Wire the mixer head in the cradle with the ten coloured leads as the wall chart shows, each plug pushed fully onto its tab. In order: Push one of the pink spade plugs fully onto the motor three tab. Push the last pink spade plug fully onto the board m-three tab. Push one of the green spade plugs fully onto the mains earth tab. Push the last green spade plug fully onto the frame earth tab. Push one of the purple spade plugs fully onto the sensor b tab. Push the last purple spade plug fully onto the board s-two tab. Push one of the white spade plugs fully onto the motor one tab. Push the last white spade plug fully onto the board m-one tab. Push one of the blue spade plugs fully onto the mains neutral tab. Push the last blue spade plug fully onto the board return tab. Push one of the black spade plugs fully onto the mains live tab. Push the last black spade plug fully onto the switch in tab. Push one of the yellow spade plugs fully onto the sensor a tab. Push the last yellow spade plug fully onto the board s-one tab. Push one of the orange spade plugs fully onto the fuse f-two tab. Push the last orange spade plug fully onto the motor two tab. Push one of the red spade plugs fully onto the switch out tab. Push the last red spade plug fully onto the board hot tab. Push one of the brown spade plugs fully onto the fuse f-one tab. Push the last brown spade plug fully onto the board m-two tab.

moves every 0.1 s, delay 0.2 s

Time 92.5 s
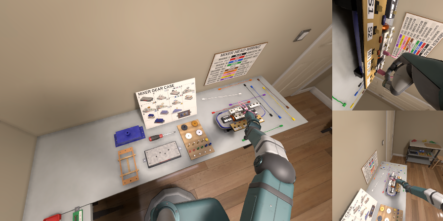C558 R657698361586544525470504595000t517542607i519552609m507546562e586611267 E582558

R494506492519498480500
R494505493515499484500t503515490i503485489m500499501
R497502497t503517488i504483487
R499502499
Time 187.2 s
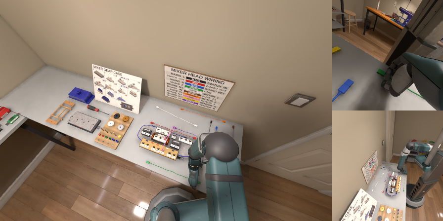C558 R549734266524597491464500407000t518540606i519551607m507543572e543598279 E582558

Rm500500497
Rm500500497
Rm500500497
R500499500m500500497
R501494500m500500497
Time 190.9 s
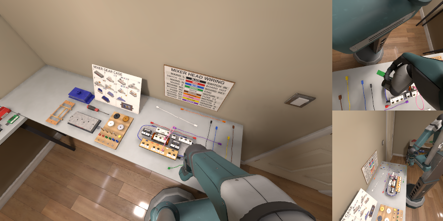C558 R536659272559580513422560482000t518540607i519551608m507546563e536531216 E582558

R510487537514529505500t503522483i505479482m500500499
R514493543513528506500t502519487i504482486m500500498
R516498547513527506500t502518488i504483487
R517500548513526507500t503520486i505481485
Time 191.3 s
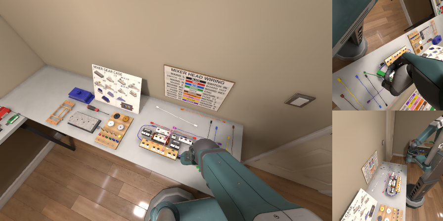C558 R538651283558581507420555523000t518540607i519551608m507546563e538530213 E582558

R518500548514525507500t503523483i505479482m500500501
R518500548514525508500t504525480i506477479
R518500547514524509500t505527477i507475477
R517500547515523509500
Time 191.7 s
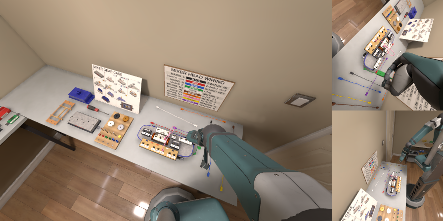C558 R545650303551586501432540562000t518540607i519551608m507546561e539533222 E582558

R518500547515522510500
R518500547515521510500
R518500546515520511500
R515501547515519511500
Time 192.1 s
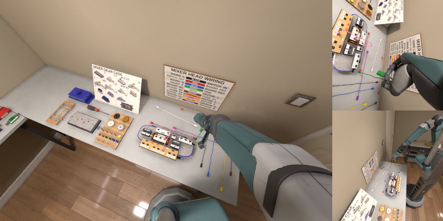C558 R551650323539592503455516588000t518540607i519551608m507546562e542537233 E582558

R511501547515516512500
R498502545513511510500
R484503541510506508500
R469504533507499505500
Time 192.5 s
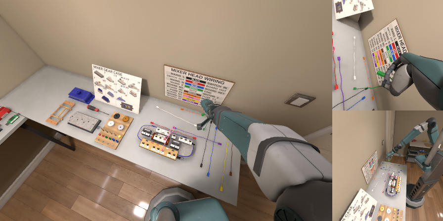C558 R557650344525596513481491598000t518540607i519551608m507546562e545543243 E582558

R459505526504495502500
R454505521501492501500t504526479i506476479
R453504520500492500500
R453504520500492500500t504524481i506478481
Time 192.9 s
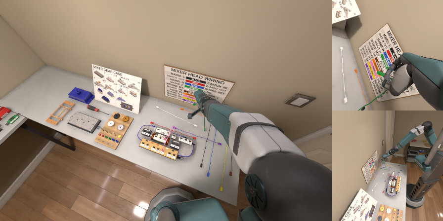C558 R546652359517596523484480597000t518540607i519551608m507546562e542550252 E582558

R453504520501492500500t503522484i505480483
R453504520501492500500t503519486i505482485
R453504520500493500500
R455507521500494500500t502517489i504484488
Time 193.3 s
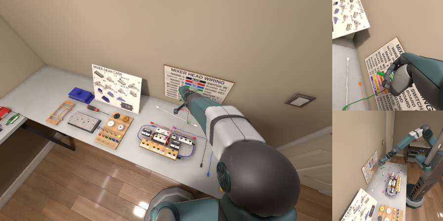C558 R527653368514596524473480594000t518540607i519551608m507546562e535555258 E582558

R461511520501495500500t502514491i503486490
R486521515501498500500t502517489i504484488
R514530508501503500500t503520486i505482485
R532532502501505501500
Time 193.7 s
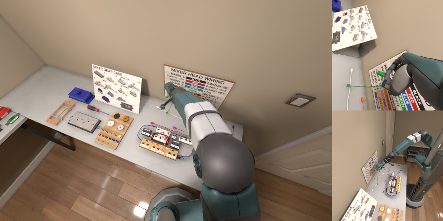C558 R508657377512596526464480591000t518540607i519551609m507546562e528564264 E582558

R539530497501506500500t502516490i503485489
R540528490501504498500t502515491i503486490
R539526483503501495500
R535522473505498491500
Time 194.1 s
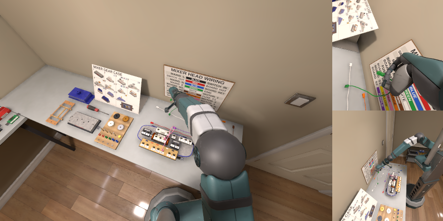C558 R518669379513596526469479593000t518540607i519551609m507546562e531571269 E582558

R530518464506495488500
R525515458507493486500
R519514455508491483500t502518488i503484487
R511513454510488480500t503520486i504482485
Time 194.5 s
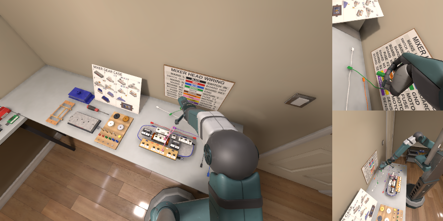C558 R533679368523592532465477591000t518540607i519551609m507546562e537569268 E582558

R502513454511485477500t504522483i505480482
R492511458511484476500t504525481i505478480
R486510464511484476500t504526479i506476478
R484510470511485478500t505527478i507475477
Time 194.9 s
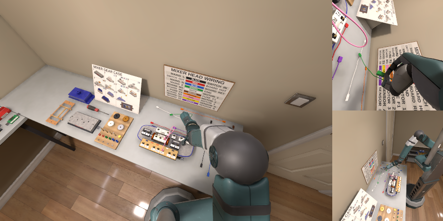C558 R539684349540576550443478579000t518540607i519551608m507546562e537567267 E582558

R484510474510487480500
R486509478509490484500
R489509481507492487500t504526479i506476478
R492510486505495491500t503523483i505479482m500500499
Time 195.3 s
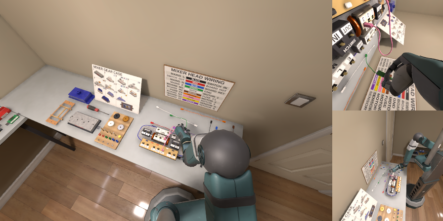C558 R533687336548552570422489562000t518540607i519551608m507546562e533572270 E582558

R496509492503497495500t503519486i505482485m500501498
R498506496t502516490i503485489
Rt502514491i503486490m499500500
R500500499500500500500m500499501
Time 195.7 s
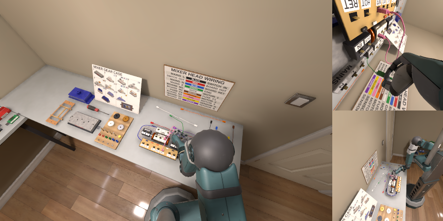C558 R529691331548539578416496554000t518540607i519551608m507546561e529579273 E582558

Rm500499502
hold
hold
hold
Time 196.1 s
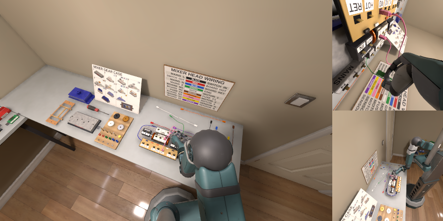C558 R529691330548539579416496554000t518539607i519551609m507545561e529580273 E582558

hold
hold
hold
hold
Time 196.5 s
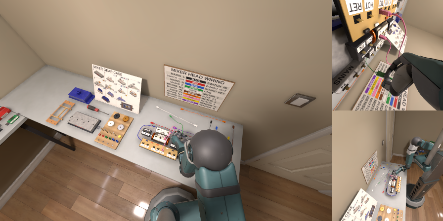C558 R529691330548539579416496554000t518539607i519551609m507545562e529580273 E582558

hold
hold
hold
hold
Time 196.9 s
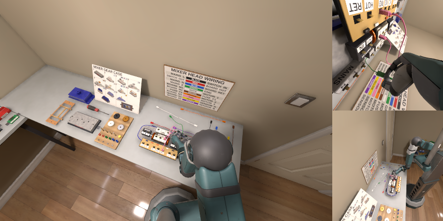C558 R529691330548539579416496554000t518539607i519551609m507545562e529580273 E582558

hold
hold
hold
R500504500496501501500
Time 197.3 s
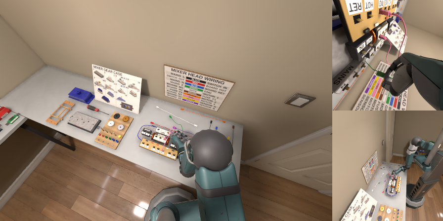C558 R529691330548539579416496554000t518539607i519551609m507545562e529580273 E582558

R499508500493501503500
R499511500493501503500
R499514500493501502500
R500514500495501502500
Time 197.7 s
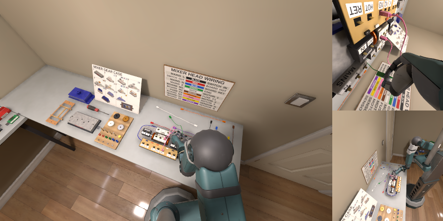C558 R529693330548544576416497555000t518539607i519551609m507545562e529579273 E582558

R500512500
R500509500
R500506500
R500506499
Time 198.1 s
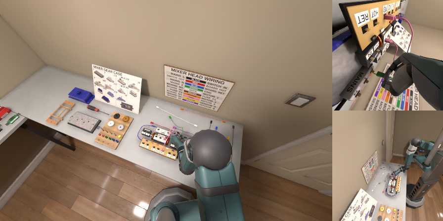C558 R529700330548550572417499556000t518539607i519551609m507545562e529582274 E582558

R500505499
Rt502516490i503485489
R500504500t503519487i504483486
Rt503521485i504481484
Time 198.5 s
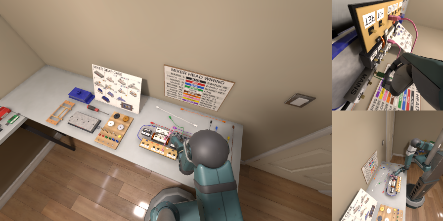C558 R529701330548550572417499556000t518539607i519551609m507545562e529584275 E582558

Rt504524482i505479481
Rt504526480i506477479
Rt505528478i507475477
R500503500
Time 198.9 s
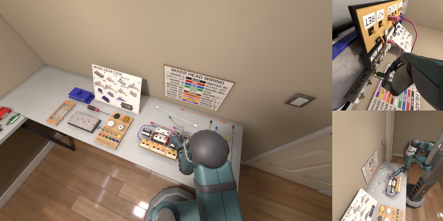C558 R529701330548550572417499556000t518540607i519551608m507545562e529584275 E582558

R500501500
R500498500
R500495501t505527477
R500494500t504526479i506476478
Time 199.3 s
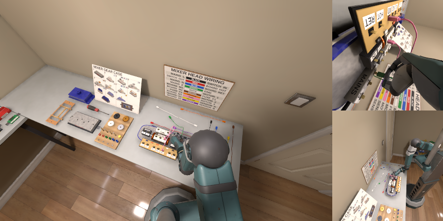C558 R528701330548550572417499556000t518540607i519551608m507545562e529583275 E582558

R501496499t503523482i505479482m500500499
Rt503520486i505482485m500501498
Rt502516489i503485489
Rt502514490i503486490
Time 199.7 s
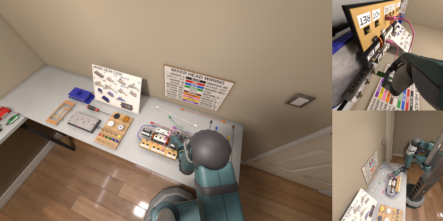C558 R529699330548550572417499556000t518540607i519551609m507545562e529581274 E582558

Rm500499501
hold
Rm500499502
hold
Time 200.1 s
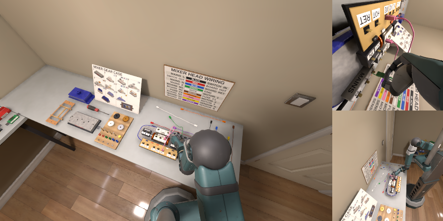C558 R529699330548550572417499556000t518539607i519551609m507546561e529581274 E582558

hold
hold
hold
hold
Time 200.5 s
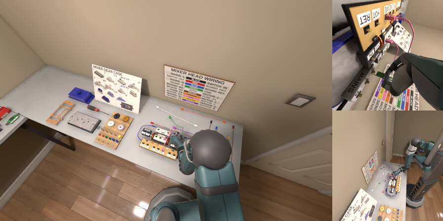C558 R529699330548550572417499556000t518539607i519551609m507545562e529581274 E582558

hold
hold
hold
hold
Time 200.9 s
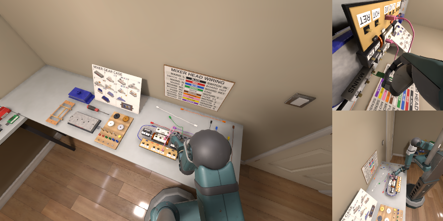C558 R529699330548550572417499556000t518539607i519551609m507545562e529581274 E582558

hold
hold
hold
R500500500495502504500
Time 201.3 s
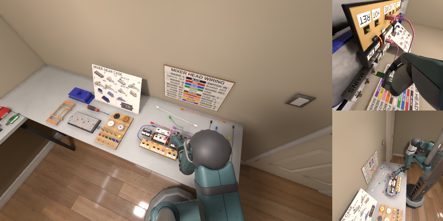C558 R529699330548550572417499556000t518539607i519551609m507545562e529581274 E582558

R501499500491505508500
R501499500493504506500
hold
R500503500
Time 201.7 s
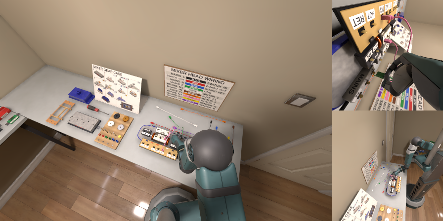C558 R529700330547559566420498559000t518539607i519551609m507545562e530578273 E582558

R500505500
R500506500
R500505500
hold
